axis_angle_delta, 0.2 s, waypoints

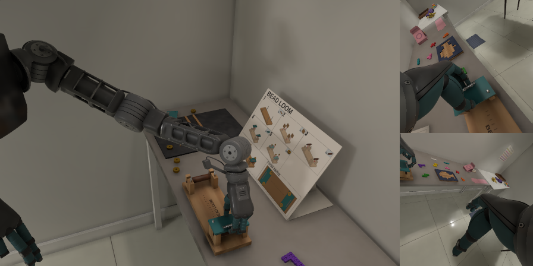R 433 -155 298, 0 0 -100, 100 0 0, 96, tips 15 -12 123, 24 105 124, 6 106 125, -10 40 66. L 697 296 89, -19 4 -98, -76 62 18, 41, tips 15 -15 124, 24 -70 125, 7 -70 125, -10 -43 56. Base. Camera 971 -333 866, -43 71 -56, 85 52 0

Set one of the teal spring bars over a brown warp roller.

right position: 0.0 0.0 0.0; thumb: 0.0 0.0 0.0; index: -0.1 0.0 0.0; middle: 0.0 0.0 0.0; ring: 0.0 0.0 0.0
left position: 0.0 0.0 -0.2; gripper: 2.6; thumb: 0.2 -1.9 -0.4; index: -0.1 0.9 -0.2; middle: 0.0 0.8 -0.2; ring: 0.0 0.0 0.0
base: 0.0 0.0 0.0
